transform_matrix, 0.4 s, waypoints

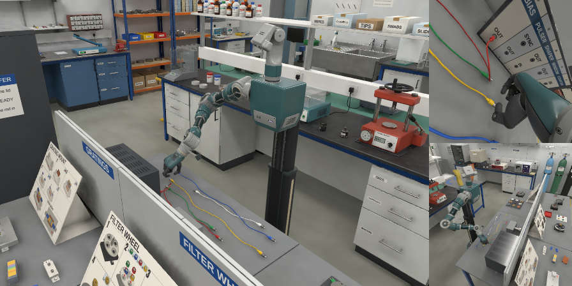R 399 -344 38, 0 -27 -96, 100 -4 1, 12, tips 18 28 106, 18 66 107, 7 43 74, -10 41 66, -22 39 60. Base. Camera 1210 961 946, -59 -69 -42, -77 64 1
matrix: 0.043 0.999 0.001 0.399 0.962 -0.041 -0.271 -0.344 -0.271 0.013 -0.963 0.038; gripper: 0.012; thumb: 0.018 0.028 0.106; index: 0.018 0.066 0.107; middle: 0.007 0.043 0.074; ring: -0.010 0.041 0.066; little: -0.022 0.039 0.060
base: 0.000 0.000 0.000

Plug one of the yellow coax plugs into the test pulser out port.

matrix: 0.028 1.000 0.003 0.395 0.964 -0.026 -0.266 -0.348 -0.266 0.011 -0.964 -0.006; thumb: 0.017 0.028 0.106; index: 0.017 0.066 0.108; middle: 0.007 0.043 0.073; ring: -0.010 0.041 0.065; little: -0.021 0.039 0.060
